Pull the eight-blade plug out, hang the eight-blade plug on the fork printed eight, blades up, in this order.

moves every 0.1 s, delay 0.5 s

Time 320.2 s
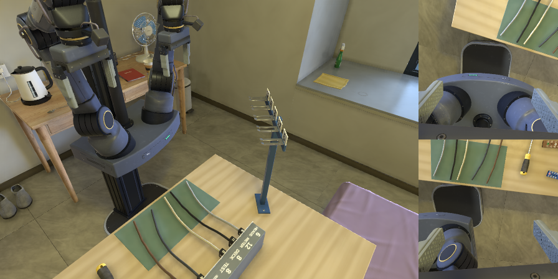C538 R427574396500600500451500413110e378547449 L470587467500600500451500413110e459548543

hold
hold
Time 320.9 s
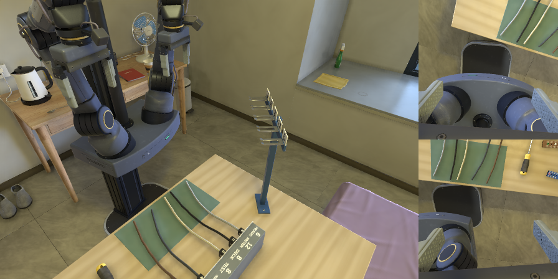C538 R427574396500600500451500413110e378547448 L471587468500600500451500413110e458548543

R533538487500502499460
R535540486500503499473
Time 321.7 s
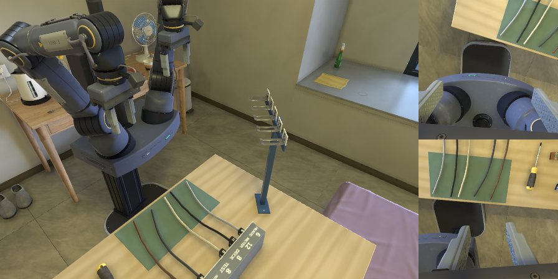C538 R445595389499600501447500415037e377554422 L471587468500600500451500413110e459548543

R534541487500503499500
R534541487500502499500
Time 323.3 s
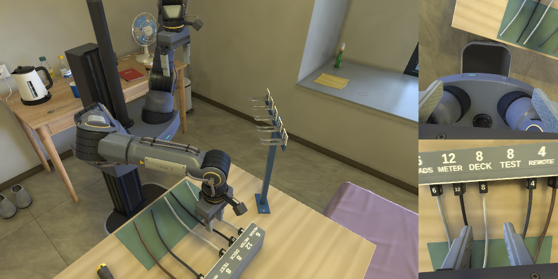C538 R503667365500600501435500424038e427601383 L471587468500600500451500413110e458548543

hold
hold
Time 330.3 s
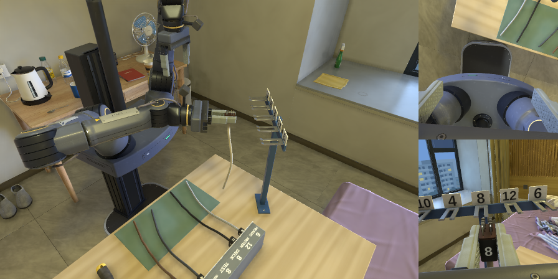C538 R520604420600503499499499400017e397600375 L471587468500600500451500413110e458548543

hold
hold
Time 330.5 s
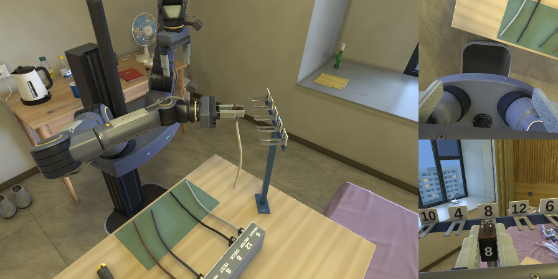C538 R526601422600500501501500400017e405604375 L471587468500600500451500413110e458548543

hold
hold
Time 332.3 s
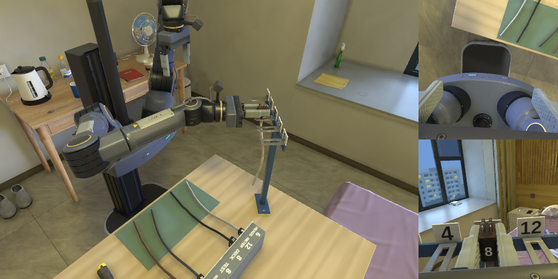C538 R544601422600500502502500400017e420607378 L471587468500600500451500413110e458548543

hold
hold
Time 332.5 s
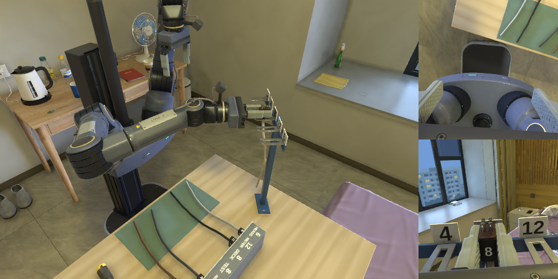C538 R545602422600500502502500400017e421608378 L471587468500600500451500413110e458548543

hold
hold
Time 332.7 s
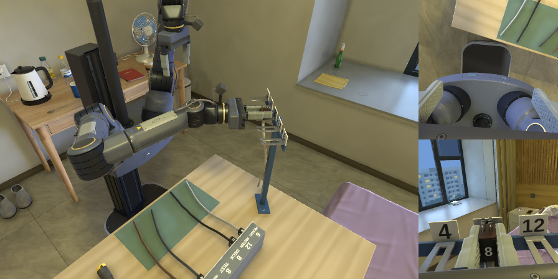C538 R545603422600500502502499400017e421609378 L471587468500600500451500413110e458548543

hold
hold
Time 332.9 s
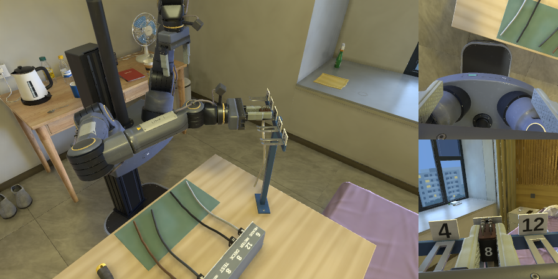C538 R545603422600500502502500400017e422610378 L471587468500600500451500413110e458548543

hold
hold
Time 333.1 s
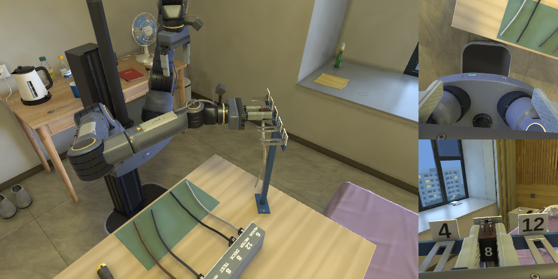C538 R545603422600500502502500400017e422610378 L471587468500600500451500413110e458548543

hold
hold
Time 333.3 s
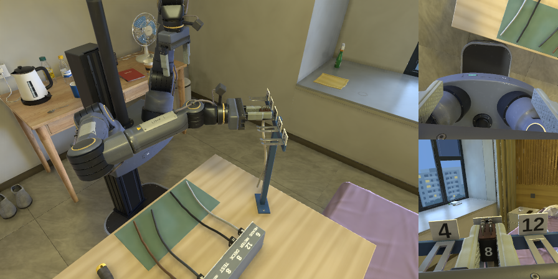C538 R545603422600500502502500400017e422610378 L471587468500600500451500413110e458548543

hold
hold
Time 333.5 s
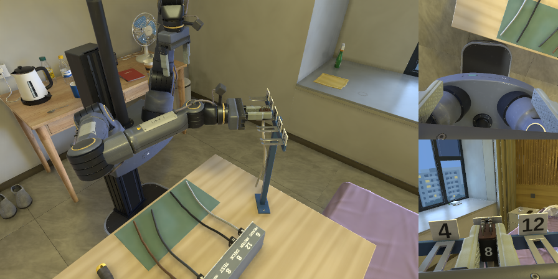C538 R545603422600500502502500400017e422610378 L471587468500600500451500413110e458548543

R499500501500500501523
hold
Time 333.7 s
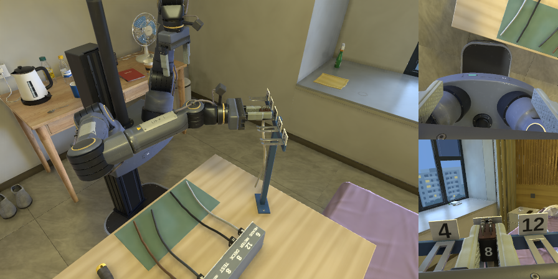C538 R545603422600500502502500400017e422610378 L471587468500600500451500413110e458548543

R499500501500500500500
hold
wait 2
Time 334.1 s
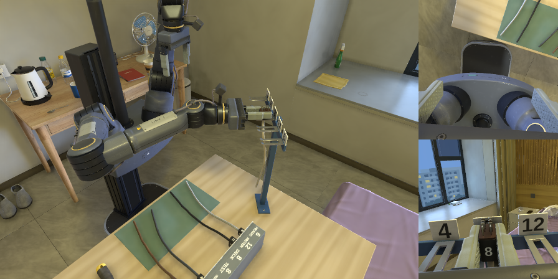C538 R545603422600500502502500400017e422610378 L471587468500600500451500413110e458548543

R497498502
R491498501
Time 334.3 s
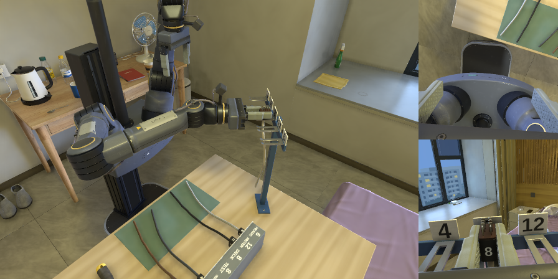C538 R545603422600500502502500400017e421609378 L471587468500600500451500413110e458548543

R482497501
R471496500e476492494
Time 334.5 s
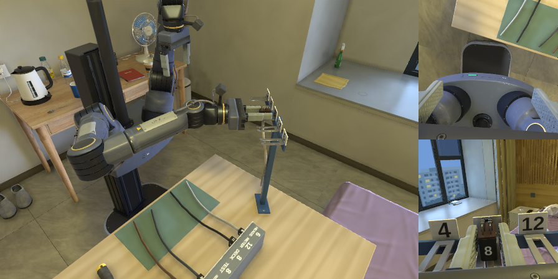C538 R545603421600500502502500400032e421610378 L471587468500600500451500413110e458548543

R463496500500500500540e468491493
R457498500500500500540e463493493
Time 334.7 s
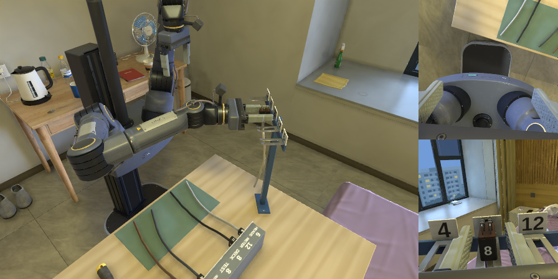C538 R545603421600500502502500400040e421609378 L471587468500600500451500413110e458548543

R458498501500500500540e462494494
R463498501500500500540
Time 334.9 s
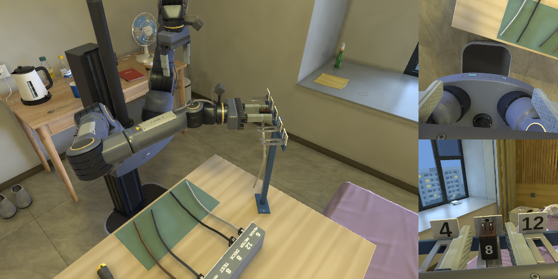C538 R544603422600500502502500400040e420609378 L471587468500600500451500413110e458548543

R471499501500500500540
R481499500500500500540
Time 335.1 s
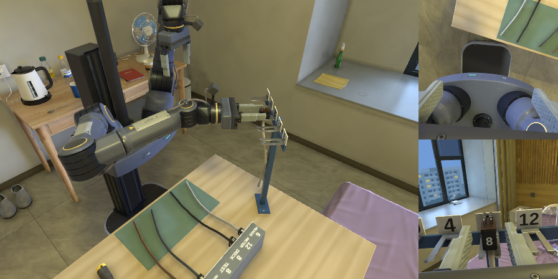C538 R538602421600500502502500400040e415608376 L471587468500600500451500413110e458548543

R488499501
hold
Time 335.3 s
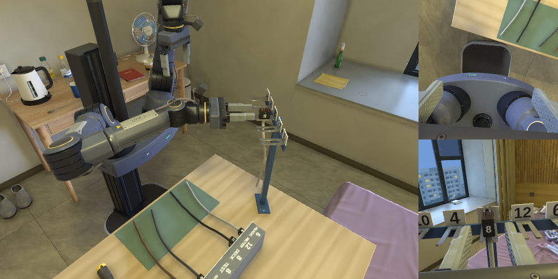C538 R529602421600500502502500400041e407606375 L471587468500600500451500413110e458548543

hold
hold
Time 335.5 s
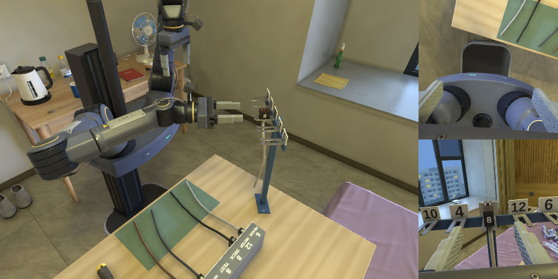C538 R521602421600500502502500400070e400605374 L470587468500600500451500413110e458548543

hold
hold
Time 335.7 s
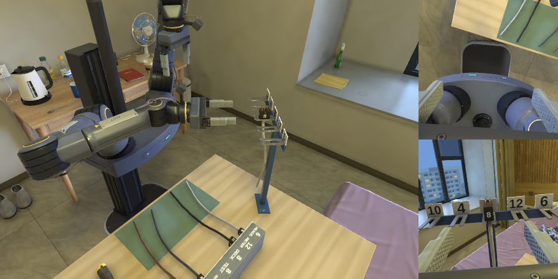C538 R516602421600500502502500400094e395604374 L471587468500600500451500413110e459548543

hold
R499499501
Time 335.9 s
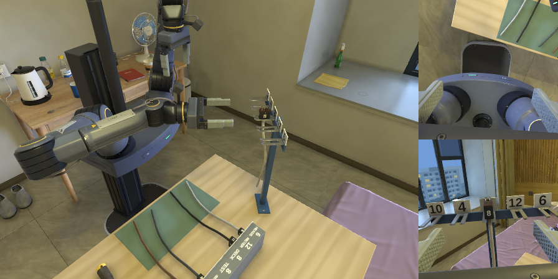C538 R515602421600500502502500400110e394604374 L471587468500600500451500413110e459548543

hold
hold
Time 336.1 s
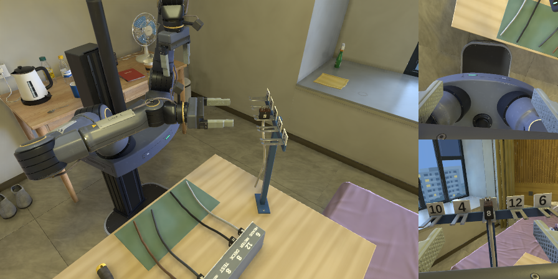C538 R515602421600500502502500400110e394604374 L471587468500600500451500413110e459548543

hold
hold
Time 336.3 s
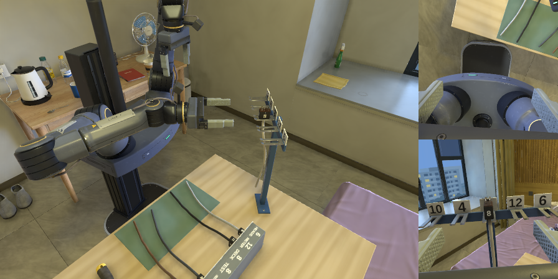C538 R515602421600500502502500400110e394604374 L471587468500600500451500413110e459548543

hold
hold
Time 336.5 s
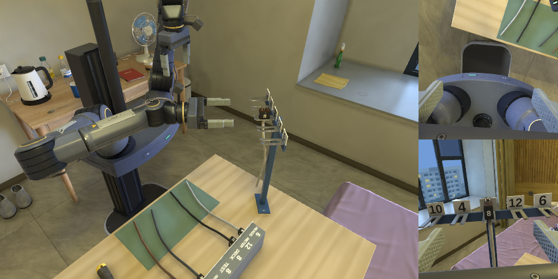C538 R515602421600500502502500400110e394604374 L471587468500600500451500413110e458548543

hold
hold
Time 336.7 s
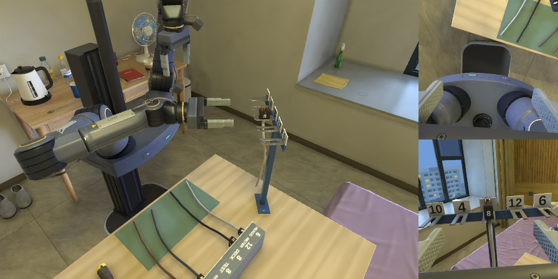C538 R515602421600500502502500400110e394604374 L471587468500600500451500413110e458548543

hold
hold
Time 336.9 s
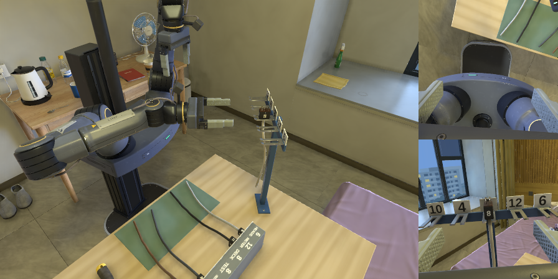C538 R515602421600500502502500400110e394604374 L471587468500600500451500413110e458548543

hold
hold
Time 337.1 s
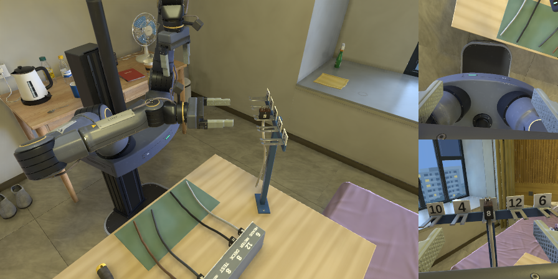C538 R515602421600500502502500400110e394604374 L471587468500600500451500413110e458548543

done
